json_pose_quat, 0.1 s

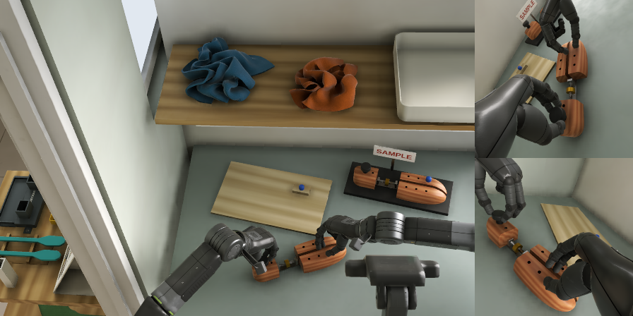R 466 133 55, -17 37 -91, 69 71 16, 13, tips 15 33 124, 24 61 125, 6 61 125, -10 40 66, -21 39 60. L 408 296 75, 0 0 -100, -78 63 1, 20, tips 16 -29 124, 24 -65 125, 5 -65 125, -10 -41 58, -21 -40 53. Base. Camera -465 142 1580, 62 13 -77, 11 -99 -8
{"right": {"position": [0.466, 0.133, 0.055], "rotation": [0.151, -0.355, -0.911, -0.144], "gripper": 0.013, "thumb": [0.015, 0.033, 0.124], "index": [0.024, 0.061, 0.125], "middle": [0.006, 0.061, 0.125], "ring": [-0.010, 0.040, 0.066], "little": [-0.021, 0.039, 0.060]}, "left": {"position": [0.408, 0.296, 0.075], "rotation": [0.001, 0.430, -0.903, -0.003], "gripper": 0.020, "thumb": [0.016, -0.029, 0.124], "index": [0.024, -0.065, 0.125], "middle": [0.005, -0.065, 0.125], "ring": [-0.010, -0.041, 0.058], "little": [-0.021, -0.040, 0.053]}, "base": [0.000, 0.000, 0.000]}

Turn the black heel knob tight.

{"right": {"position": [0.466, 0.133, 0.048], "rotation": [0.151, -0.355, -0.912, -0.143], "gripper": 0.018, "thumb": [0.011, 0.028, 0.125]}, "left": {"position": [0.409, 0.295, 0.075], "rotation": [0.002, 0.217, -0.976, 0.000], "gripper": 0.007, "thumb": [0.016, -0.031, 0.124], "ring": [-0.010, -0.041, 0.059], "little": [-0.021, -0.040, 0.054]}}
